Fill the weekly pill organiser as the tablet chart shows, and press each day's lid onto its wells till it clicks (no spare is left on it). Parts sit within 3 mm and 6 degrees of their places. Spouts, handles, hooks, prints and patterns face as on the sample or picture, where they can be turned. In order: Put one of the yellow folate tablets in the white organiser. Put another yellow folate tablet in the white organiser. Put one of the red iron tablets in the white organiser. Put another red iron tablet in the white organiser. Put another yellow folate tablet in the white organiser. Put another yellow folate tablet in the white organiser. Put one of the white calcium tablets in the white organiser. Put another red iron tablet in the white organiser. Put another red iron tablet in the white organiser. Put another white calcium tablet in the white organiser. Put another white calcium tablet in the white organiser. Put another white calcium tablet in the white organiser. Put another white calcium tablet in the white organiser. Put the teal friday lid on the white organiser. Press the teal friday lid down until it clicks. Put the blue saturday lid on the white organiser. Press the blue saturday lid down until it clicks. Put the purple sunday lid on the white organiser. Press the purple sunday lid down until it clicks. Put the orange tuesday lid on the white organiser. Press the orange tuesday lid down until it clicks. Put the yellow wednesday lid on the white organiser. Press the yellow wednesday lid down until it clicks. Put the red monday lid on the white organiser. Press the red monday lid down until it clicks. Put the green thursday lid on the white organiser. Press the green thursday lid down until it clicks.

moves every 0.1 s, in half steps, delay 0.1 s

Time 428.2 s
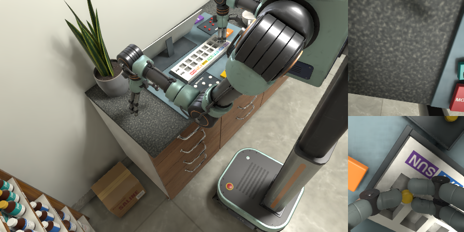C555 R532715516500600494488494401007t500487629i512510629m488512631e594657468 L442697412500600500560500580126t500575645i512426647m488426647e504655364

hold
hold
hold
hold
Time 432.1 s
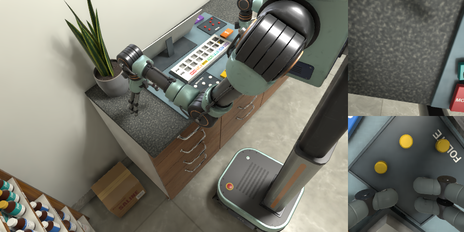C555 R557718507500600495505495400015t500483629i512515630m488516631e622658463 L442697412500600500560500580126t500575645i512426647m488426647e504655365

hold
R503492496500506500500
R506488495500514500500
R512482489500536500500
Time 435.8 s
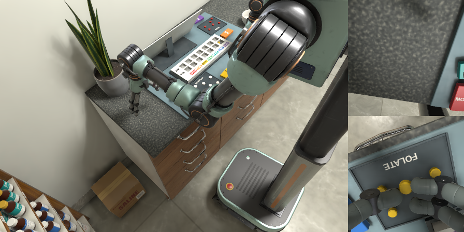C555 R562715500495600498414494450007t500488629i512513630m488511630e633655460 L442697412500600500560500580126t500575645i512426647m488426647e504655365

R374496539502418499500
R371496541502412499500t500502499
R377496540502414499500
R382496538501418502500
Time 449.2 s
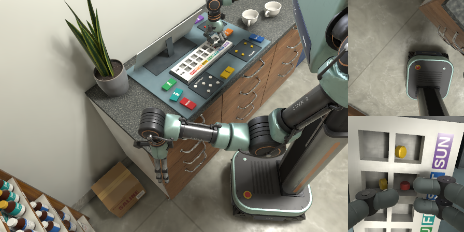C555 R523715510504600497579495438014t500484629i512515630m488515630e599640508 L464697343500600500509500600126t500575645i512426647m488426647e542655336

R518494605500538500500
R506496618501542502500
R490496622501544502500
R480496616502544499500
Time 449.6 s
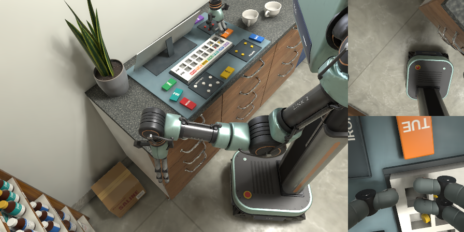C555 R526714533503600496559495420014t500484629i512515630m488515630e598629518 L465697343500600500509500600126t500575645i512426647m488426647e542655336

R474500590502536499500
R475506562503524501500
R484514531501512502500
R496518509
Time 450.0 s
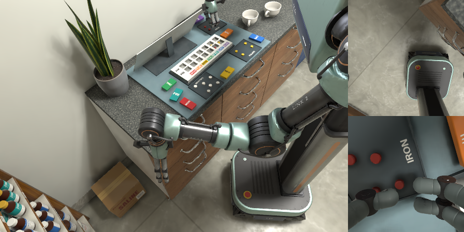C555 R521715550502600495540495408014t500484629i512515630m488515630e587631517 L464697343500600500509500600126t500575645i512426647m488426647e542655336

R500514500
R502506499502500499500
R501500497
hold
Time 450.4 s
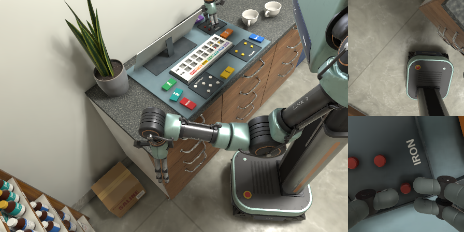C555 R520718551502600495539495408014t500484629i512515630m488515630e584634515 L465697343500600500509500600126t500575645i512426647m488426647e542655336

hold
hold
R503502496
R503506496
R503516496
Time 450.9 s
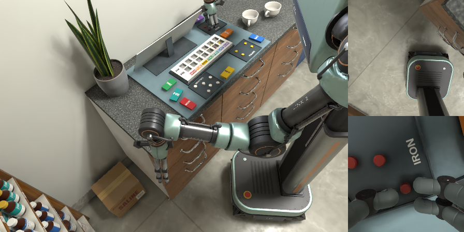C555 R520719551502600495539495408014t500484629i512515630m488515630e584634515 L464697343500600500509500600126t500575645i512426647m488426647e542655336

R501524497
R501522497
R501512497t500505500i500496500m500496500
Ri500495500m500495500
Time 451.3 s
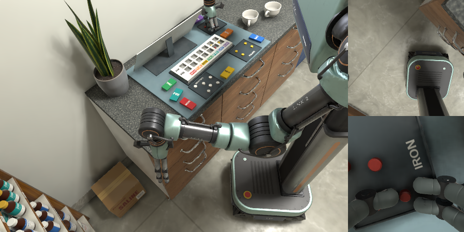C555 R520723551502600495539495408014t500484629i512515630m488515630e581636513 L464697343500600500509500600126t500575645i512426647m488426647e542655336

hold
Rt500501500i500499500m500499500
Rt500502499i500500499m500499499
hold
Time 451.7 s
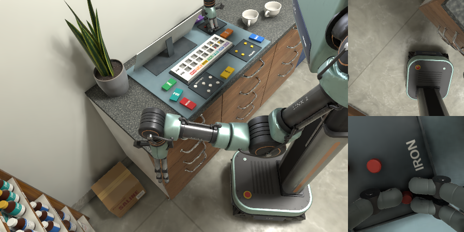C555 R520724551502600495539495408007t500488630i512511630m488512631e581637512 L464697343500600500509500600126t500575645i512426647m488426647e542655336

Rt500502499i500499500m500498499
R501492497i500499500m500497499
R501482497
R503464496t500502499
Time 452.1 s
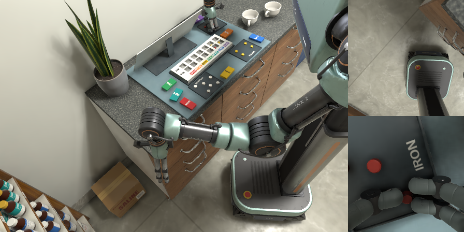C555 R520723551502600495539495408006t500488629i512511630m488512631e581636512 L464697343500600500509500600126t500575645i512426647m488426647e542655336

R505452493
R510456470501496502500t500502499i500499500
R514470444500492500500
R518484408500488500500t500499501i500501501m500501501
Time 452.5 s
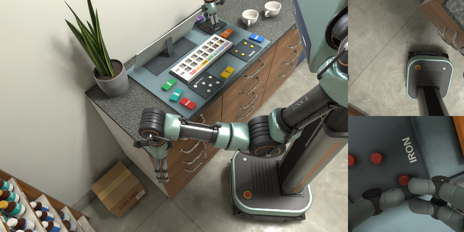C555 R520716549502600496540495408003t500490628i512510630m488510630e587632516 L464697343500600500509500600126t500575645i512426647m488426647e542655336

R514492387500484500500i500500501m500500501
R504498372498482501500
R488498376497482499500
R473498377499482498500
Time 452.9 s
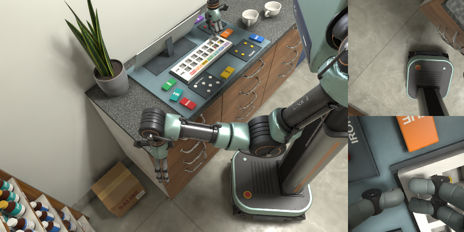C555 R523714527502600496549496413004t500489629i512510631m488510631e596632516 L465697343500600500509500600126t500575645i512426647m488426647e542655336

R460498381500480500500
R445498389500480500500
R435498394500482500500
R434500410500484500500
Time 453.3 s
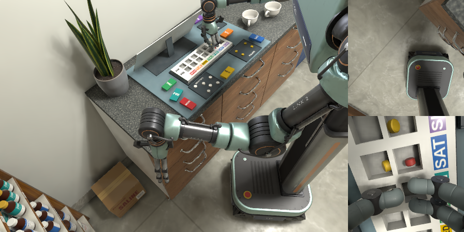C555 R515714503503600496561495421004t500489629i512510631m488510631e592648500 L464697343500600500509500600126t500575645i512426647m488426647e542655336

R441504429500488500500
R464512460500492500500
R484520481
R497522495
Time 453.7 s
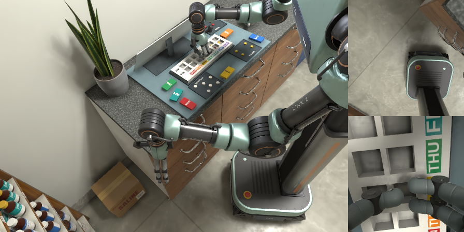C555 R503716488504600497567495426004t500489629i512510631m488510631e580657483 L464697343500600500509500600126t500575645i512426647m488426647e542655336

R502514499
R503504501
hold
R502500499
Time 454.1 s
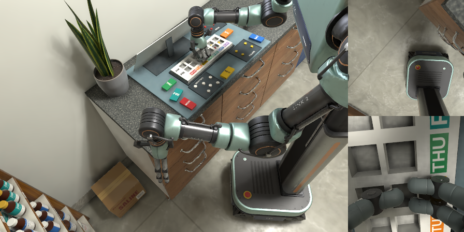C555 R502719488504600497568495427004t500489629i512510631m488510631e579658481 L465697343500600500509500600126t500575645i512426647m488426647e542655336

hold
R502498499t500496500i500504500m500504500
R502492499t500494500i500506500m500506500
R504488500i500505500
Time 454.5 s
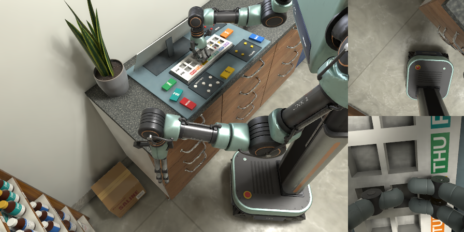C555 R502719488504600497568495427005t500488629i512510631m488510631e579658481 L464697343500600500509500600126t500575645i512426647m488426647e542655336

R509480504
R517474511500502500500
R538478535500506500500
R559488558500512500500
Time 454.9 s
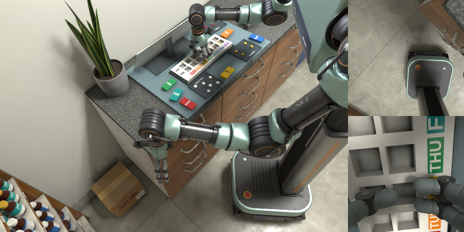C555 R504716489504600497567495426015t500483629i512515631m488516631e581657484 L464697343500600500509500600126t500575645i512426647m488426647e542655336

R571496583498516501500
R573498600498518501500
R565498610500518500500
R550498611500518500500
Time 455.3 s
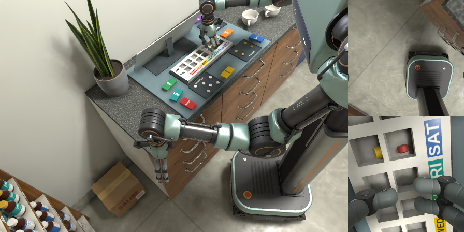C555 R517715505503600496560495420015t500483629i512515631m488516631e594646502 L465697343500600500509500600126t500575645i512426647m488426647e542655336

R537498616500518500500
R524498618500518500500
R510498621500518500500
R498498620500518500500
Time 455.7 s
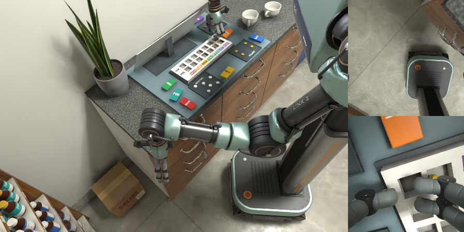C555 R524715529503600495549495413015t500483629i512515631m488516631e597631517 L464697343500600500509500600126t500575645i512426647m488426647e542655336

R492500594500514500500
R492506567500510500500
R495514534503504501500
R499518512
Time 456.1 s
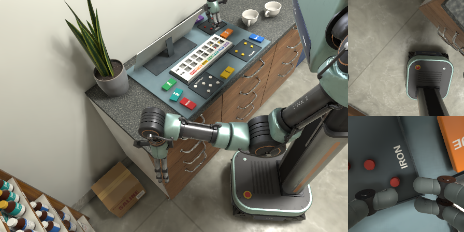C555 R523715550502600494539493408015t500483629i512515631m488516631e588630518 L464697343500600500509500600126t500575645i512426647m488426647e542655336

R502514499 L503498496
hold
hold
hold
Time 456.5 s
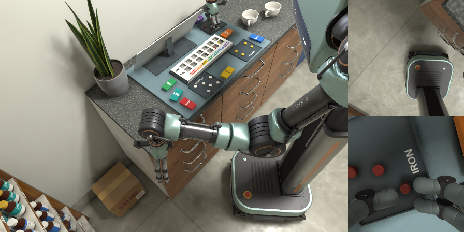C555 R523719551502600495539495408015t500483629i512515631m488516631e586633516 L464697343500600500509500600126t500575645i512426647m488426647e542655336

R501502497
R503508496
R503516496
R501522497
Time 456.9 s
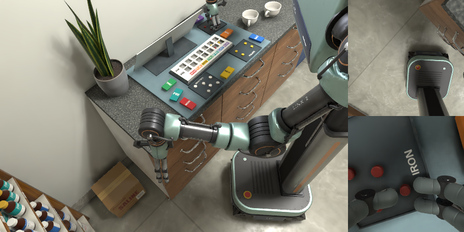C555 R523720551502600495539495408015t500483629i512515631m488516631e586633515 L464697343500600500509500600126t500575645i512426647m488426647e542655336

R501518497
R501510497t500505500i500496500m500495500
R502502499t500506500i500495500
Ri500495500m500495500
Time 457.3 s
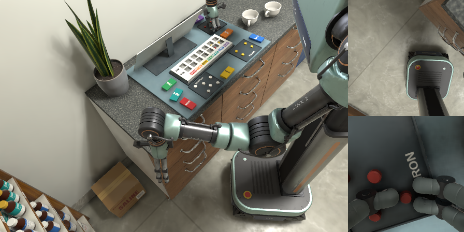C555 R523724551502600495539495408011t500485629i512514631m488514631e584635513 L464697343500600500509500600126t500575645i512426647m488426647e542655336

Rt500502499i500499499m500499499
Ri500499499m500499499
Rt500502499i500499499m500497498
hold
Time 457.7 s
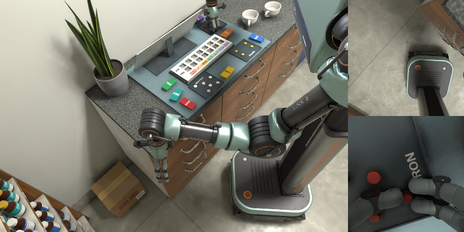C555 R523724551502600495539495408006t500488629i512511630m488512631e584636513 L464697343500600500509500600126t500575645i512426647m488426647e542655336

R503490496
R503482496
R503464496i500499500
R504454494
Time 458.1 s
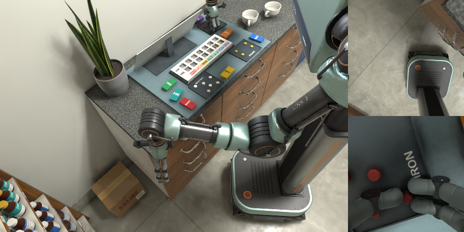C555 R523722551502600495539495408006t500488629i512510630m488512631e585635514 L464697343500600500509500600126t500575645i512426647m488426647e542655336

R508458471500496500500t500502499
R512470444500492500500
R514482408500488500500
R510492383499484498500
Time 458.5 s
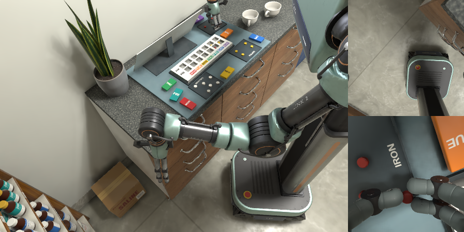C555 R524715544502600496542495410005t500488629i512509630m488512631e591630518 L464697343500600500509500600126t500575645i512426647m488426647e542655336

R499496375499482498500
R484498376498482501500
R470498379498482501500
R460498381500482500500
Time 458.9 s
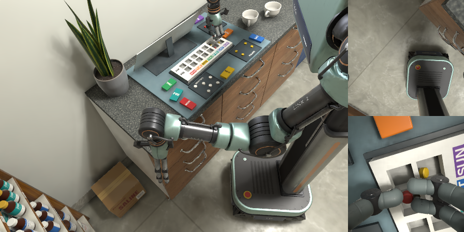C555 R523714519503600496553495416005t500488629i512509630m488512631e598634514 L464697343500600500509500600126t500575645i512426647m488426647e542655336

R445498387500482500500
R432498393500482500500
R429498408500484500500
R435502425500486500500
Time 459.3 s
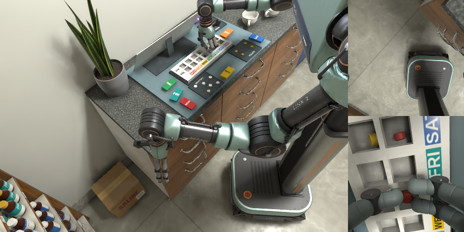C555 R510714496503600496564495423005t500488629i512509630m488512631e590651496 L464697343500600500509500600126t500575645i512426647m488426647e542655336

R459512456500490500500
R479520477
R495522494
R502516499
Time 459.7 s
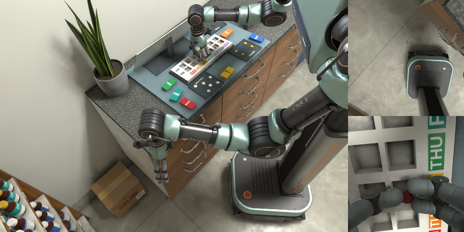C555 R502718488504600496568495427005t500488629i512509630m488512631e580657482 L464697343500600500509500600126t500575645i512426647m488426647e542655336

hold
hold
hold
hold
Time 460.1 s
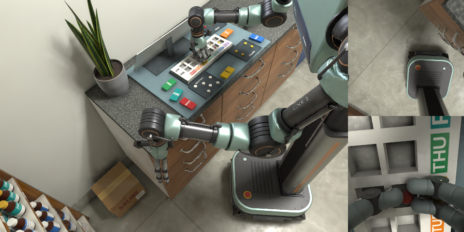C555 R502719488504600496568495427005t500488629i512509630m488512631e579658481 L464697343500600500509500600126t500575645i512426647m488426647e542655336

hold
R504500503
hold
R503498501
